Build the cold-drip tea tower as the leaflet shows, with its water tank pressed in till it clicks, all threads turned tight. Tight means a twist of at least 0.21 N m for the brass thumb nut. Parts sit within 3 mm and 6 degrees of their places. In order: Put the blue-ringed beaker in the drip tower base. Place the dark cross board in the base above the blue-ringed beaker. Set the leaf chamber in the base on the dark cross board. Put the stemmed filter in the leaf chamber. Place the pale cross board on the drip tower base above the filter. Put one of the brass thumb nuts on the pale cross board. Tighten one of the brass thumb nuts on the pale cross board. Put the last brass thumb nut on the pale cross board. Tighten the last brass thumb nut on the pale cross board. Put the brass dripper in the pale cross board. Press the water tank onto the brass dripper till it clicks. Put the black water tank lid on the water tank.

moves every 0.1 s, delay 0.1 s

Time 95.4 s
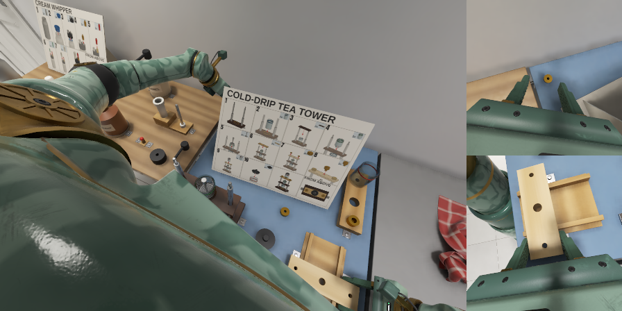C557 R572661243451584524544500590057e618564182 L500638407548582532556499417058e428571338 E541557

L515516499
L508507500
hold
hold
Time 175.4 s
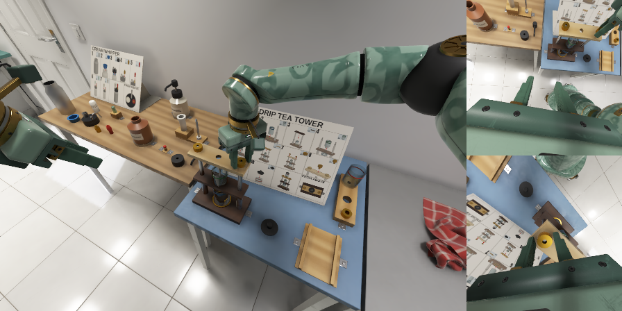C545 R506604343499600499414499449036e568529311 L430573319529587540582499442042e364537245 E496545

R501500500
hold
R501500500500504500500
R501500500500518500500
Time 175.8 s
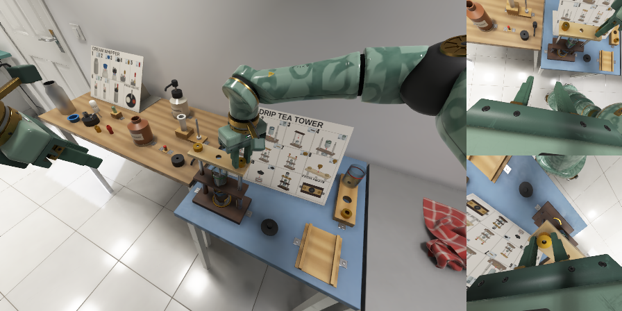C545 R506604342499600499414499449027e568529311 L430573319529587540582499442042e364537245 E496545

R501500500500533500500
R501500500500546500500
R501500500500553500500e503509501
R501500500499556500500
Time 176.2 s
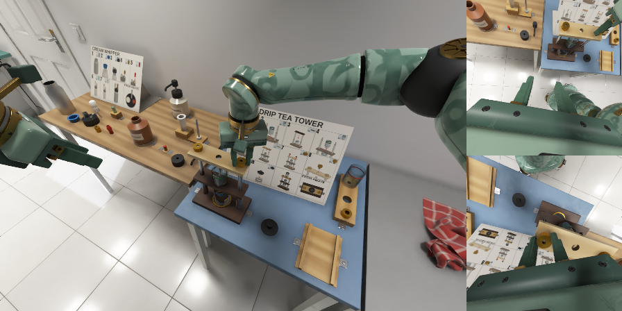C545 R506604343499600500400499500027e569530311 L430573319529587540582499442042e364537245 E496545

R501500500499556500500
R501500500500556500500
R501500500500556500500
R501500500500556500500
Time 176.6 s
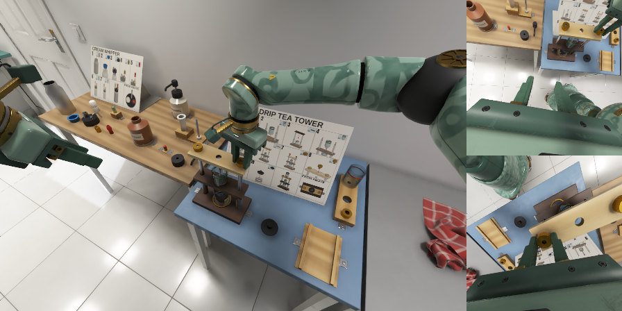C545 R506604342499600500424500566027e570533311 L430573319529587540582499442042e364537245 E496545

R501500500500556500500
R501499500500556500500
R501499500500557500500
R501499500500557500500
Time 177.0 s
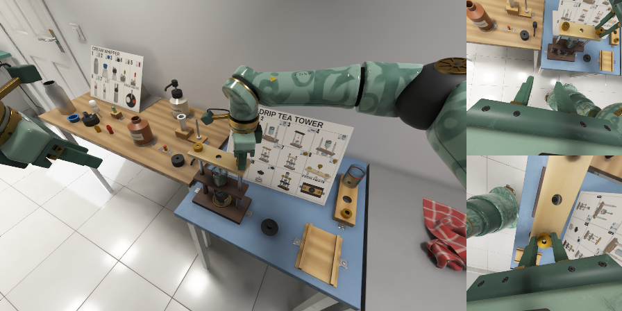C545 R506604342500600500507500600027e570535311 L430573319529587540582499442042e364537245 E496545

R501499500500556500500
R501499500499556500500
R501499500499556500500
R501499501500556500500
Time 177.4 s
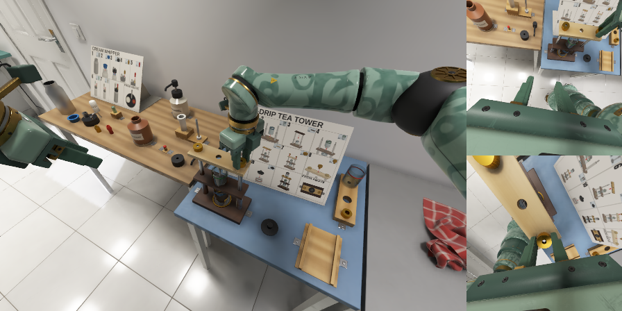C545 R506604342500600499578500562027e571538311 L430573319529587540582499442042e364537245 E496545

R501499501500556500500
R501499501500557500500
R501499501500557500500
R501499501500556500500e502513499
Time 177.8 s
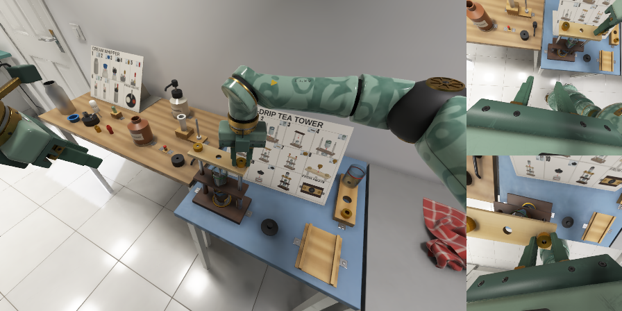C545 R506604342500600499599500485027e571542311 L430573319529587540582499442042e364537245 E496545

R501499501500556500500
R501499501500556500500
R501499501500556500500
R501499501500556500500
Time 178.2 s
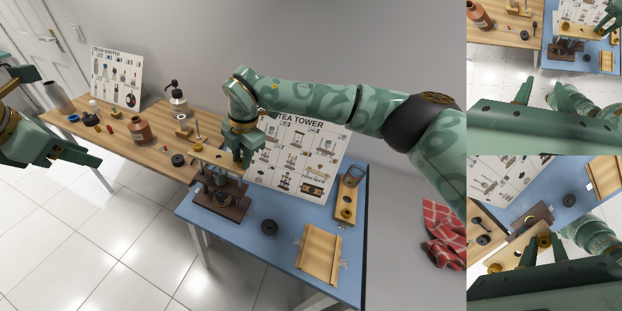C545 R506604342500600499557499418027e571547311 L430573319529587540582499442042e364537245 E496545

R501499501500557500500
R501499501500557500500
R501498501500555500500
R501498501500549500500
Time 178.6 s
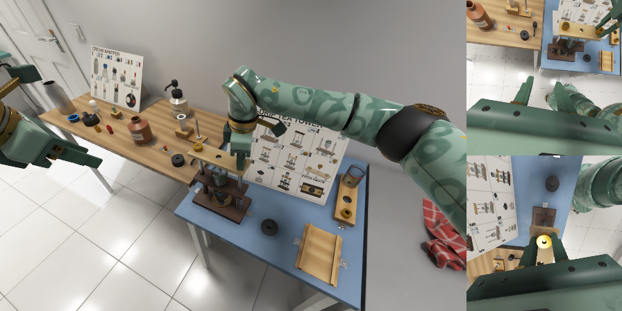C545 R506604342500600499477499403027e571552311 L430573319529587540582499442042e364537245 E496545

R501498501500539501500
R501498501500522501500
hold
R501498501500501500500
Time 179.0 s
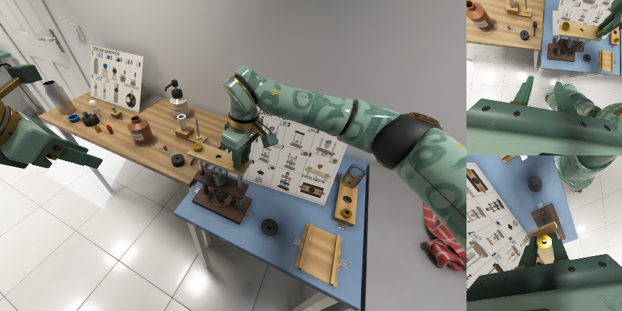C545 R506604342499600499437499422027e571555310 L430573319529587540582499442042e364537245 E496545

hold
R501499501500500500510
R501499501500499500508
R500500499500495500500
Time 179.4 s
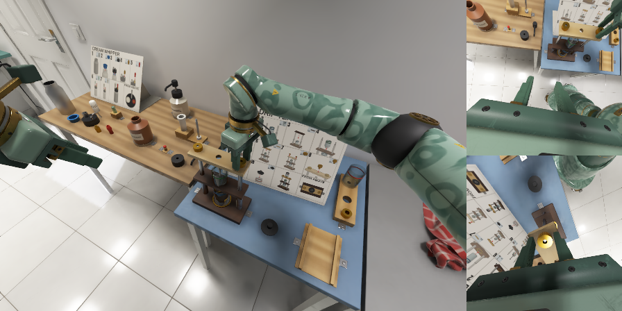C545 R506604343500600499436499423037e571555310 L430573319529587540582499442042e364537245 E496545

R499500499500482500500
R500500499501467500500
R500499499501454500500
R500499499500447500500
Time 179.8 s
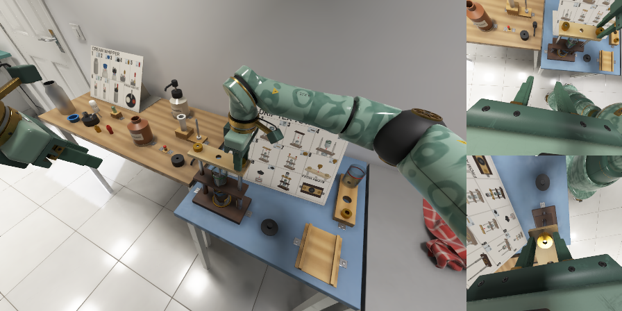C545 R506605343500600500465499406035e571553310 L430573319529587540582499442042e364537245 E496545

R500499500500444500500
R500499500500444500500
R501500500500444500500e500492501
R500500499500444500500
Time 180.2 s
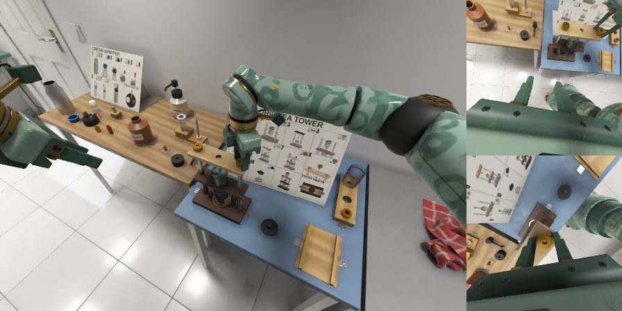C545 R506604343500600499535499406035e571548311 L430573319529587540582499442042e364537245 E496545

R500499499501444500500
R500499499501444500500
R501499500500444500500
R500499500500444500500
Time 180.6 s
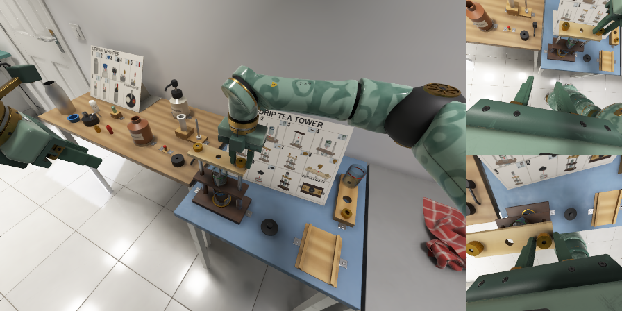C545 R506604342500600500596500471035e571544311 L430573319529587540582499442042e364537245 E496545

R500499500500444500500
R500500499500444500500
R500499500500444500500
R500500499500444500500
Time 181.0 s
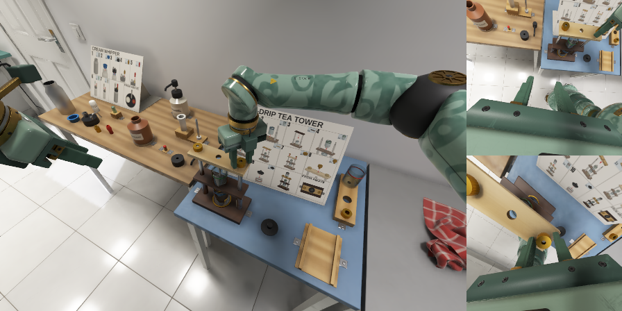C545 R506604343500600500586500551035e571539311 L430573319529587540582499442042e364537245 E496545

R500500500500444501500
R500500499500444501500
R500499500501444500500
R500499500501444500500
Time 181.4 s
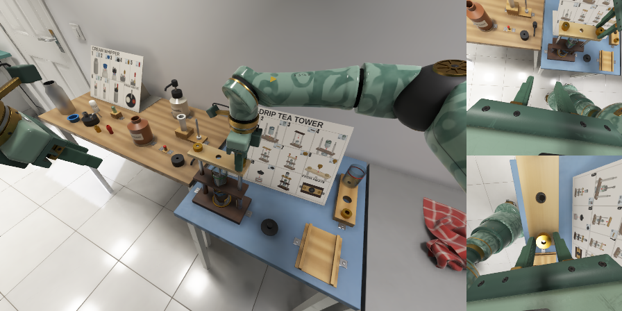C545 R506604343500600500521500598035e570536311 L430573319529587540582499442042e363537245 E496545

R500499499500444500500
R501499499500444500500
R501500500500444500500
R500500500500444500500
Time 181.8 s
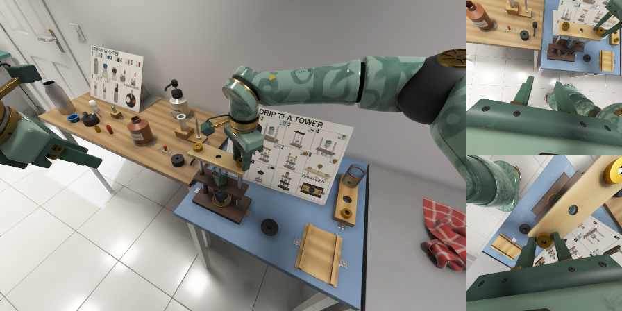C545 R506604342499600500443500582035e570533311 L430573319529587540582499442042e364537245 E496545

R500499500500444500500
R500499499500444500500e498497500
R500499499500444500500
R500500499500445500500
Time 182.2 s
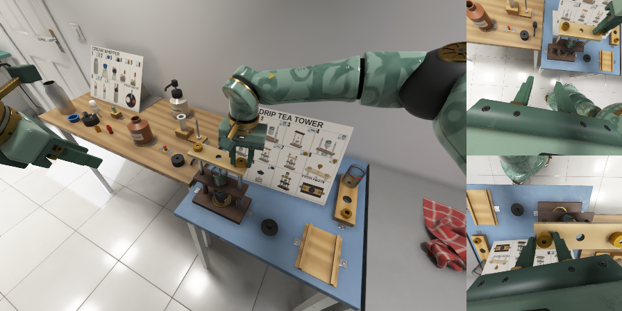C545 R506604343499600499401499514035e569531311 L430573319529587540582499442042e364537245 E496545

R501500500501451500500
R500499500501461500500
R500499499500478500500
hold
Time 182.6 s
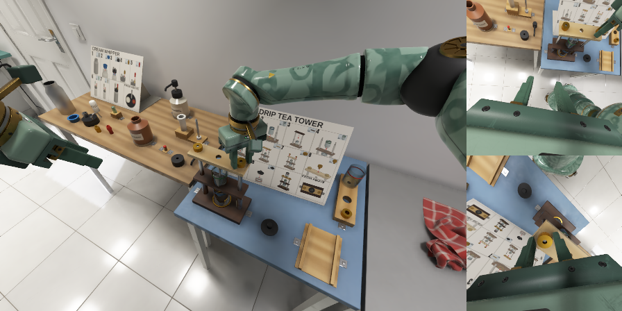C545 R506604343499600500413499451035e568529311 L430573319529587540582499442042e364537245 E496545

hold
R500500500500500500488
hold
hold
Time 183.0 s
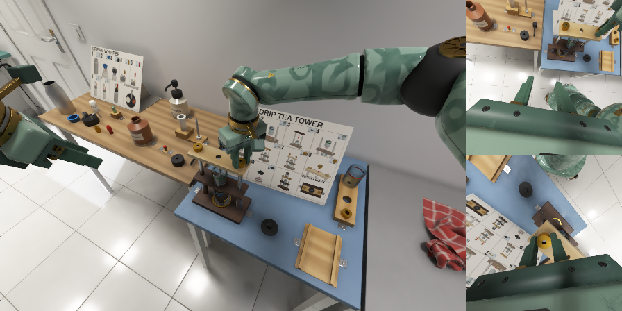C545 R506604342499600499414499449026e568529311 L430573319529587540582499442042e364537245 E496545

hold
R501500500500504500497
R501500500500518500500
R501500500500533500500
R501500500500545500500
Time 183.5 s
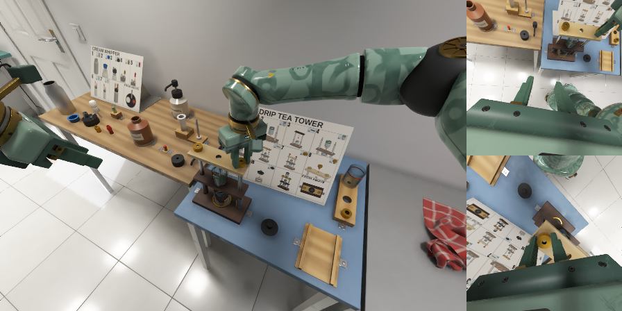C545 R506604342499600499409499459026e568529311 L430573319529587540582499442042e364537245 E496545

R501500500500553500500
R501499500499556500500
R501499500499557500500
R501499501500557500500e502509501
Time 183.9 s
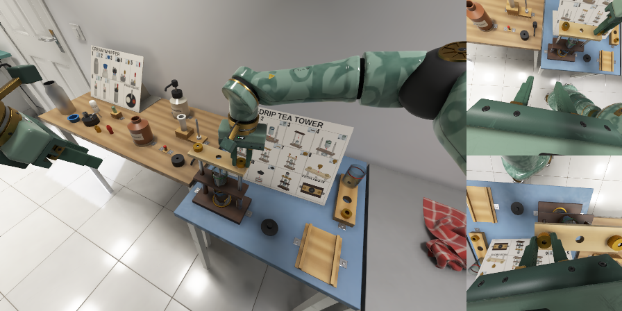C545 R506604342499600500404500530026e569531311 L430573319529587540582499442042e364537245 E496545

R501499501500556500500
R501499501500556500500
R501499500500556500500
R501499500500556500500
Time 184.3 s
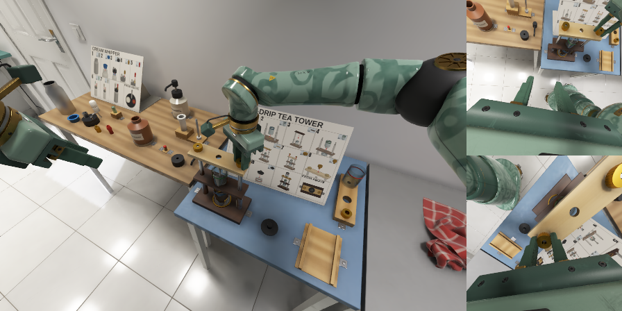C545 R506605342500600499448500585026e570534311 L430573319529587540582499442042e364537245 E496545

R501499500500557500500
R501499500500557500500
R501499500500556500500
R501499500500556500500
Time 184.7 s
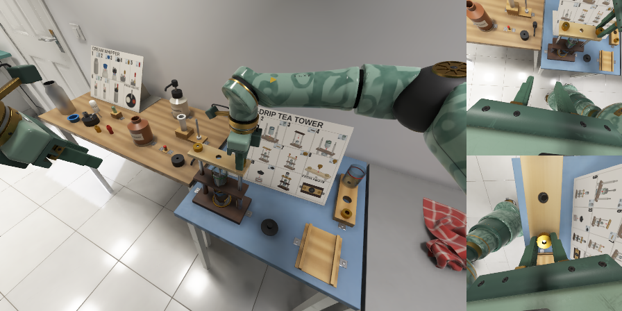C545 R506605342500600500537501593026e570537311 L430573319529587540582499442042e364537245 E496545

R501499500500556500500
R501499500500556500500
R501499500500556500500
R501499500500557500500
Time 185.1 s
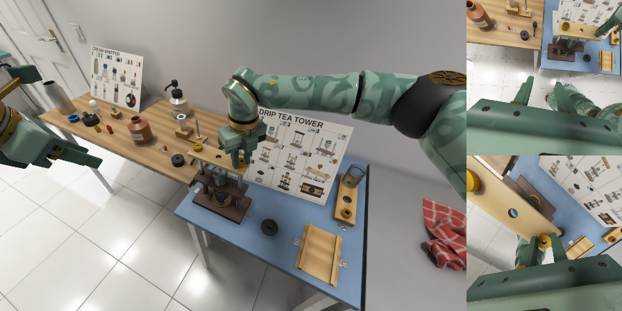C545 R506605342500600500593500536026e571540311 L430573319529587540582499442042e364537245 E496545

R501499500499557500500
R501499500499556500500
R501499500500556500500e502513499
R501499500500556500500
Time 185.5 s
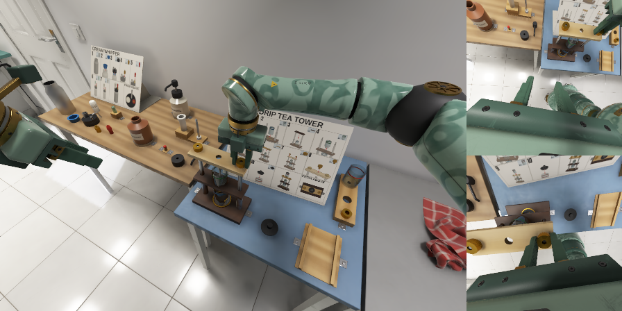C545 R506605342500600499590500456026e571544311 L430573319529587540582499442042e364537245 E496545

R501499500500556500500
R501499500500556500500
R501499500500556500500
R500498500500556500500
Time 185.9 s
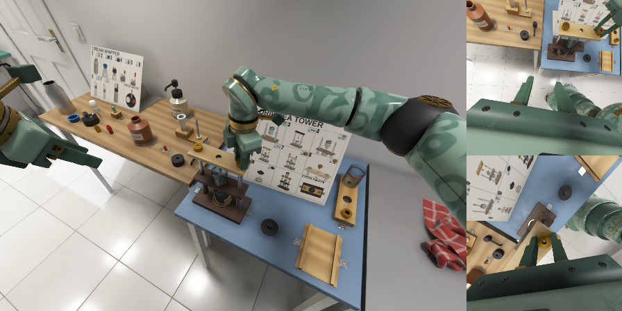C545 R506605342500600499529499404026e571549311 L430573319529587540582499442042e364537245 E496545

R500498501500555500500
R500498501500549501500
R500498501500539501500
R501498501500522500500
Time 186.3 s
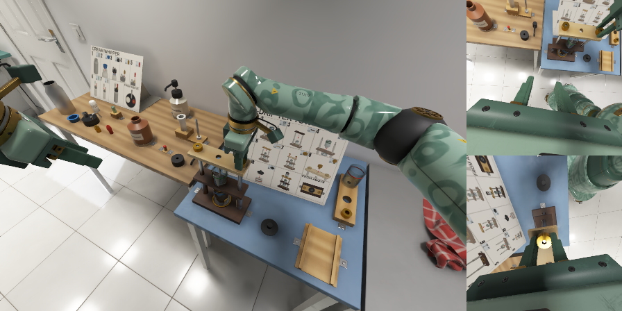C545 R506605342500600499453499412026e571554310 L430573319529587540582499442042e364537245 E496545

hold
hold
R500499501500499501509
hold
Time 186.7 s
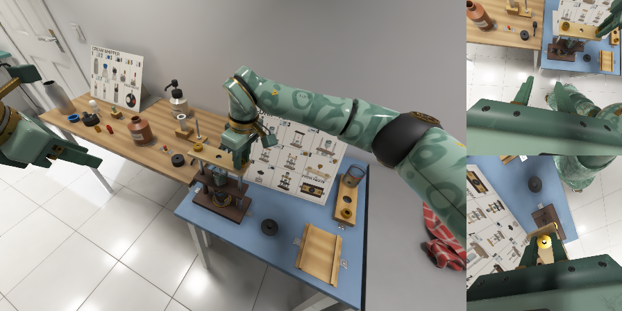C545 R506605342500600499436499423026e571555310 L430573319529587540582499442042e364537245 E496545

R500500501500497500500
R500500499500484500500
R500500498501468500500
R500500499501455500500
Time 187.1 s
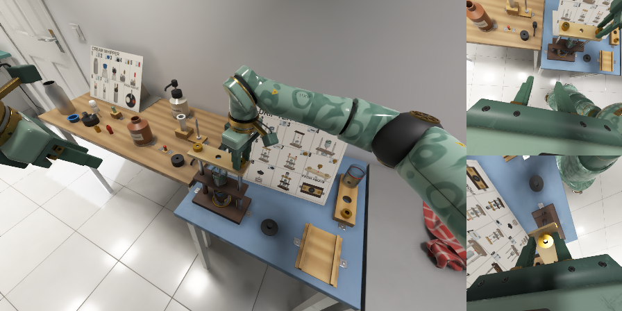C545 R506605343500600499439499421035e571554310 L430573319529587540582499442042e363537245 E496545

R500500500500447500500
R500499500500444500500
R500499499500444500500
R500499499501444500500
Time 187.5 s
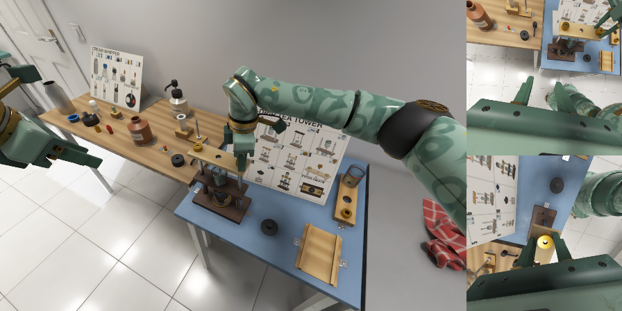C545 R506605343500600499503499400035e571549311 L430573319529587540582499442042e363537245 E496545

R500499500501444500500
R501499500500444500500
R500500499500444500500e500493500
R500499499500444500500
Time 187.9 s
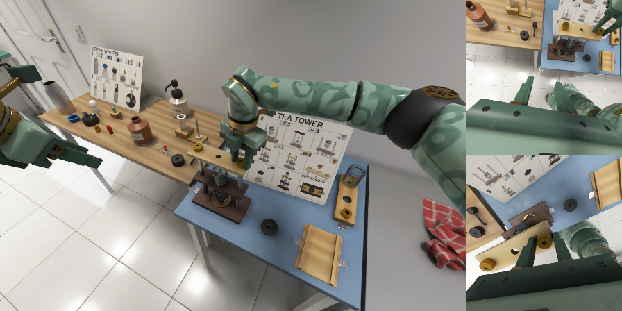C545 R506605343500600499582500442035e571544311 L430573319529587540582499442042e364537245 E496545

R500500500501444500500
R500499500500444500500
R500500499500444500500
R500499500500444500500
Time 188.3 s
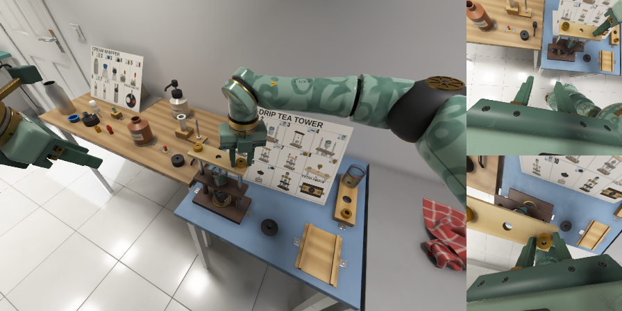C545 R506605343500600499598500520035e571541311 L430573319529587540582499442042e363537245 E496545

R501499499500444500500
R500499500500444500500
R500500500500444501500
R500499500500444501500
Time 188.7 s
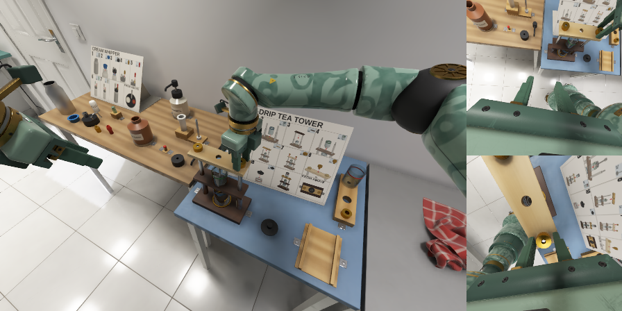C545 R506605343500600500552500586035e570537311 L430573319529587540582499442042e363537245 E496545

R501499499501444500500
R500500499501444500500
R500500499500444500500
R500499500500444500500
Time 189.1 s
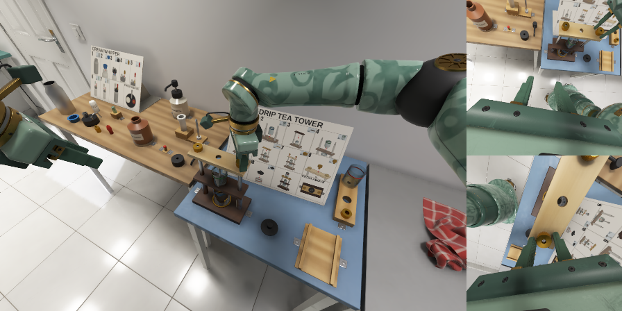C545 R506605343500600500472500596035e570534311 L430573319529587540582499442042e363537245 E496545

R500499500500444500500
R500499500500444500500
R501500499500444500500
R500500499500444500500e500500500
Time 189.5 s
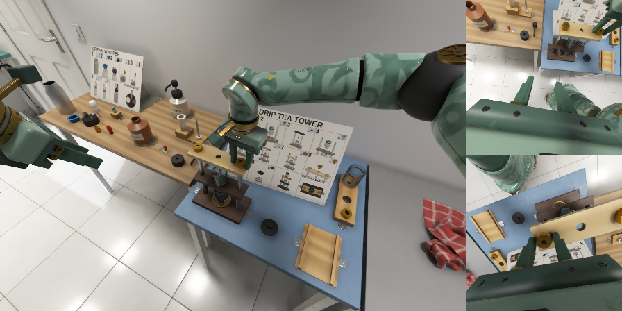C545 R506605343499600500411500545035e569531311 L430573319529587540582499442042e363537245 E496545

R500499500500445500500
R500499500500451500500
R500499500501460500500
R500500499500476500500
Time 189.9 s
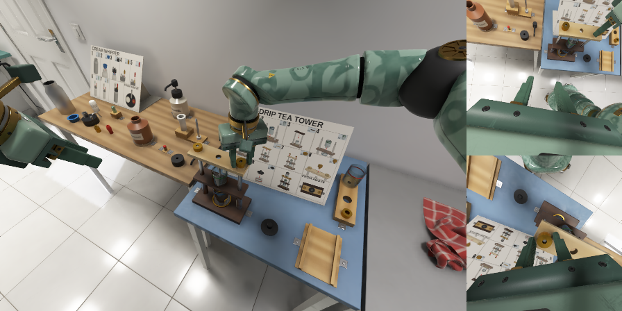C545 R506604343499600499405499469035e568530311 L430573318529587540582499442042e363537245 E496546

R501500499500491500500
hold
R500500500500501500488
hold
